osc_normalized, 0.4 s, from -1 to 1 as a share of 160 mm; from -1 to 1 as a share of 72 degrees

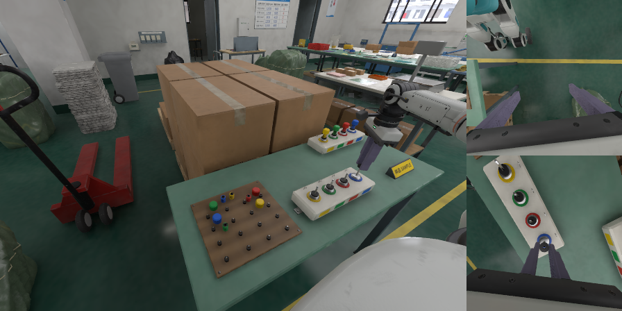R 292 -745 104, 0 0 -100, 70 -71 0, 24. L 417 342 281, 0 0 -100, 0 100 0, 128. Base. Camera 141 -50 528, 66 -46 -59, -58 -82 0

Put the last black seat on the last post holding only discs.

[-0.001, -0.002, -0.046, 0.000, 0.000, 0.000, 0.72, 0.000, 0.000, 0.000, 0.000, 0.000, 0.000, -1.00, 0.000, 0.000, 0.000]
